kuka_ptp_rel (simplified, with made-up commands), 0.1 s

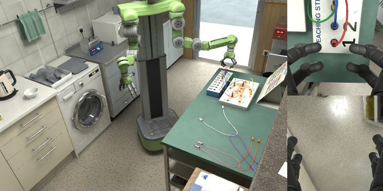R joints 26 -37 96 55 116 155 60, 397 -341 1008, -2 3 -100, 87 48 0, 126, tips 18 -74 147, 18 74 147, -18 74 147, -18 -74 147. L joints 75 0 59 40 61 -135 18, 235 615 909, 14 -16 -98, -76 -65 0, 43, tips 19 29 132, 18 -30 133, -18 -28 132, -18 28 132. Torso joints 775. Base. Camera 2030 -581 2111, -80 17 -57, 27 96 -9

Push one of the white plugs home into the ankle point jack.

L: PTP_REL {A1 0.00, A2 -0.08, A3 0.65, A4 -0.29, A5 0.39, A6 -0.53, A7 0.42}
L: GRIP(50.2)
L: SET_thumb({thumb_x 0.0, thumb_y 5.4, thumb_z 3.1})
L: SET_index({index_x 0.0, index_y -5.3, index_z 6.0})
L: SET_middle({middle_x 0.0, middle_y -5.9, middle_z 2.9})
L: SET_ring({ring_x 0.0, ring_y 4.9, ring_z 2.9})
